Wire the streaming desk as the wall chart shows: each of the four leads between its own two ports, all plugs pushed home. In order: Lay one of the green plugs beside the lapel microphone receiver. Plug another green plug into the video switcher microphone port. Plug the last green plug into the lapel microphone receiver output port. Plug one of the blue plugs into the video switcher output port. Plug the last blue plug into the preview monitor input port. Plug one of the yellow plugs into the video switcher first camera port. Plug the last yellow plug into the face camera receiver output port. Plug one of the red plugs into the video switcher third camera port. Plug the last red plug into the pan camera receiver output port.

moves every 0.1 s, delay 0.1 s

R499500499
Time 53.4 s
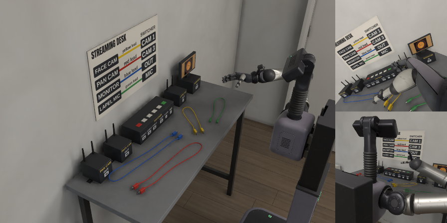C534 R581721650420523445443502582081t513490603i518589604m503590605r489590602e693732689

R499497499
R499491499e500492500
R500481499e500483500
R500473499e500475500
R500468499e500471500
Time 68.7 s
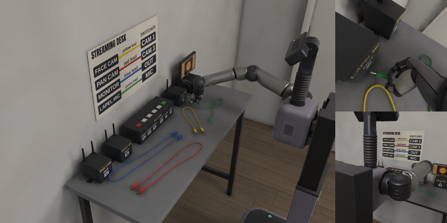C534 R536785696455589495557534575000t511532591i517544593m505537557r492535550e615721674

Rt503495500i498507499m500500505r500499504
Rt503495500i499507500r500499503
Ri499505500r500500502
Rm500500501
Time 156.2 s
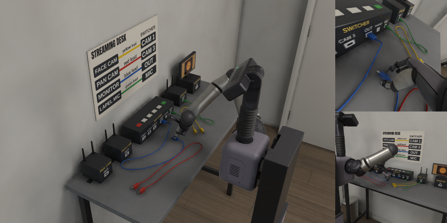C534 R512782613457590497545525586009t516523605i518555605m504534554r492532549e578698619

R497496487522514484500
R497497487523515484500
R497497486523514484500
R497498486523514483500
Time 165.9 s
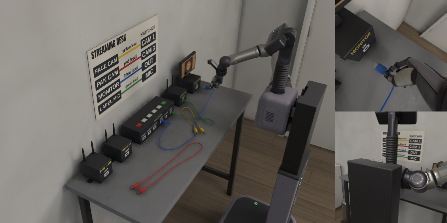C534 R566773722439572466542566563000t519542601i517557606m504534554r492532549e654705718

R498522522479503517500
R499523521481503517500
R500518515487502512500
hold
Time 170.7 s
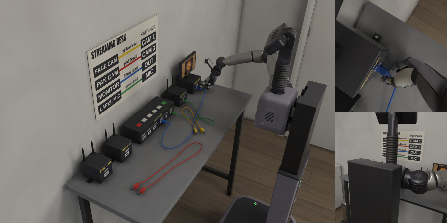C534 R555781738426545449524588542009t520528606i516566606m504534554r492532549e649718722

Rt498505498i501501499
Rt498504499
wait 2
R507495503i500501500
R514491507501499499500
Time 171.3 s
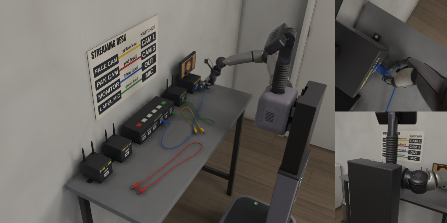C534 R555781738426545449524588542004t518534604i517567605m504534554r492532549e649718722

R521486507507497497500
R525482503514495493500
R527478497521493490500
R529477494526492487500
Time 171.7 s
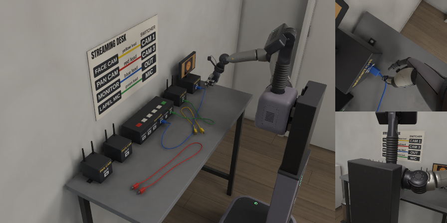C534 R563776740431553452527582551004t518534604i517568605m504534554r492532549e654717722

R529477492528491486500
R528478492528491486500
R519484494520493490500
hold
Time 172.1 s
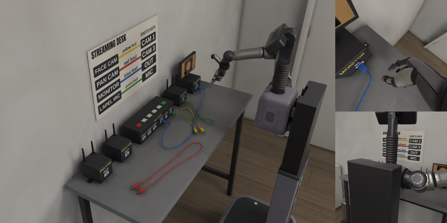C534 R573769738445577466531556577004t518534604i517568605m504534554r492532549e662712719

hold
hold
hold
R500499498 B500501500
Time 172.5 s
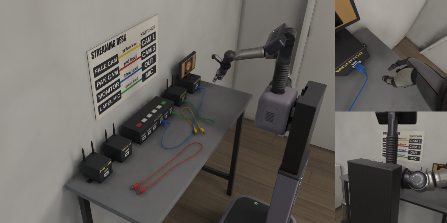C534 R574768738448580469531551580004t518534604i517568605m504534554r492532549e664711719

B500508500
B500521501
B500536501
B500547501
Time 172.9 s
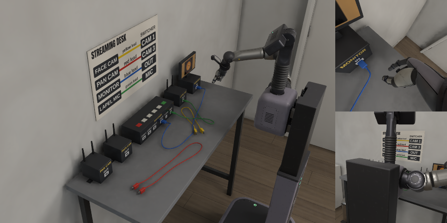C534 R572769734448580469531551580004t518534604i517568605m504534554r492532549e662711715

B500555502
B500558502
R501500501 B501556502
B501550502
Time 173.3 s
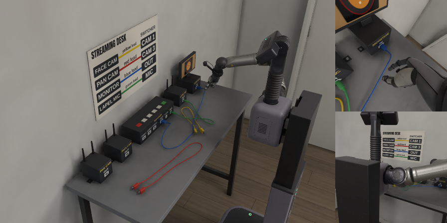C534 R558768711449580469530551581004t518534604i517568605m504534554r492532549e649711696

B500540501
B500527500
B500513500
hold
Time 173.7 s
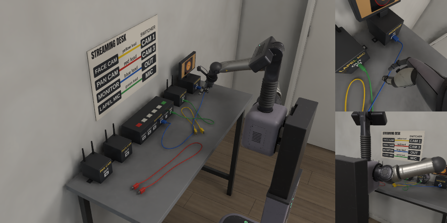C534 R549768698449580469530551581004t518534604i517568605m504534554r492532549e639711680

hold
hold
hold
hold
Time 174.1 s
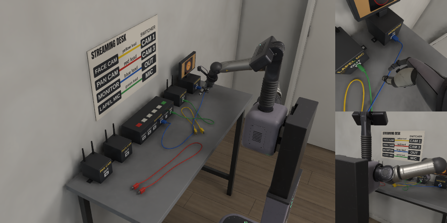C534 R550768699449580469530551581004t518534604i517568605m504534554r492532549e639711680

hold
hold
hold
Re498491497
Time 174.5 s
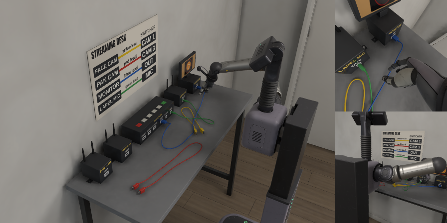C534 R550768698449580469530551581004t518534604i517568605m504534554r492532549e639711680

R499499498e495479493
Re492469489
Re489464486
Re485462483
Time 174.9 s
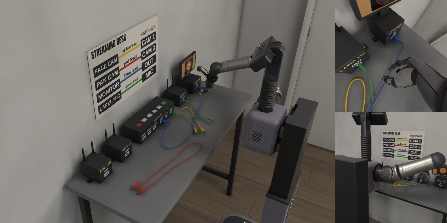C534 R549768698449580469530551581004t518534604i517568605m504534554r492532549e637705678

Re482462480
R501499500e480463478
Re477466477
Re476469477
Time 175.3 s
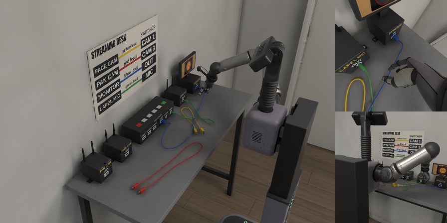C534 R550768698449580469530551581004t518534604i517568605m504534554r492532549e629689669

Re475473477
Re474477477
R499498495502495500500e480482479
R498495487506485499500e491486483
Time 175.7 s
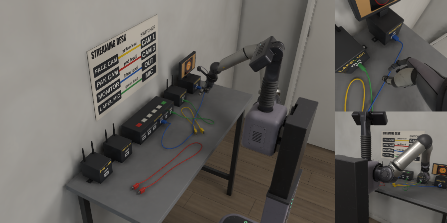C534 R550768698449580469530551581004t518534604i517568605m504534554r492532549e623682663

R498493478510475499500
R498493473512470499500
R498493472513468499500
R498494472513468500500
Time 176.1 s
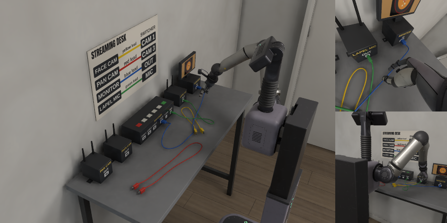C534 R549767691459584465505541591004t518534604i517568605m504534554r492532549e622678658

R498495472513468501500e510494492
R498497471512468502500
R498499471512468503500
R498501471512468505500
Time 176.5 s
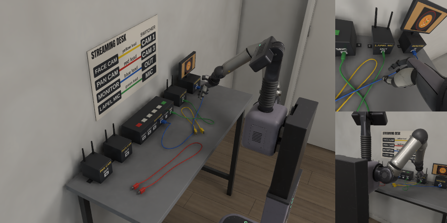C534 R549765680474590466464524590004t518534604i517568605m504534554r492532549e626675655

R498502471511469506500
R498503471510469507500e502496494
R498503471509468508500e500497495
R499505471508468509500e495496495
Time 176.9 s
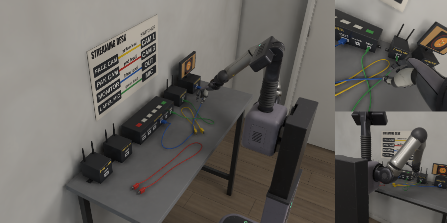C534 R548766670479593469431509572004t518534604i517568605m504534554r492532549e627674653

R499506472508468511500e486495492
R499507471506468511500e478495490
R499508471505468512500e481500499
R499509471503468512500
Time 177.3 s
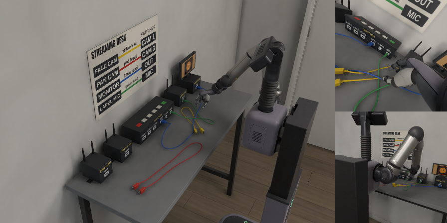C534 R548768662479593469410495544004t518534604i517568605m504534554r492532549e623672650

R500510473502468512500
R500512474501469512500
R499514473500469513500
R498515472499468513500e484524525
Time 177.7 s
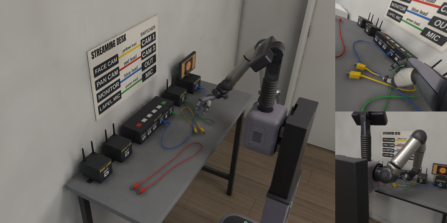C534 R548772653479591463402480507004t518534604i517568605m504534554r492532549e619676656

R498516472498468513500
R498516473497468512500
R499514477497473510500
R500509486498484507500
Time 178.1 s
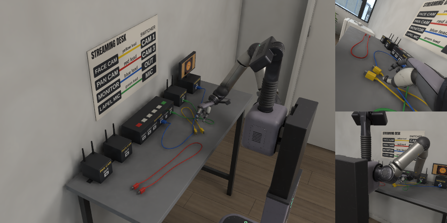C534 R547778642482586452413463467004t518534604i517568605m504534554r492532549e611687666

R500503493499493503500
hold
R500499499
hold
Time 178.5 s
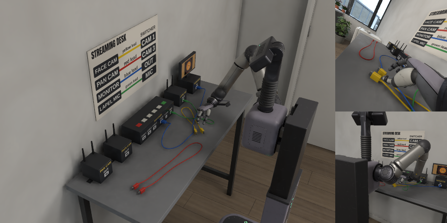C534 R547779640483585451416461462004t518534604i517568605m504534554r492532549e610689667

hold
hold
Rt501508497
hold
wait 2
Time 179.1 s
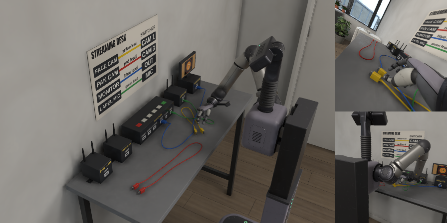C534 R547779641483585451416461462000t518540603i517568605m504534554r492532549e610689667

Rt500501499
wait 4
R500507498500499501500
R500515498500499502500
R500520498499499502500
